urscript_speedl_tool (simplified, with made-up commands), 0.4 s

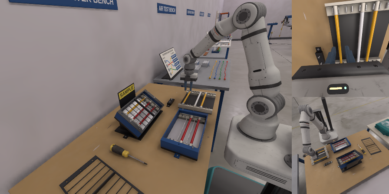R 278 438 926, 0 100 -2, 87 -1 -49, 26. Base. Camera 532, -4 46 89, 100 8 0

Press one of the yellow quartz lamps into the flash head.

speedl(in_tool([0.028, -0.006, 0.045, 0.00, 0.00, 0.00]), a=5)
rq_move(195)
set_base([0.000, 0.000, 0.000])
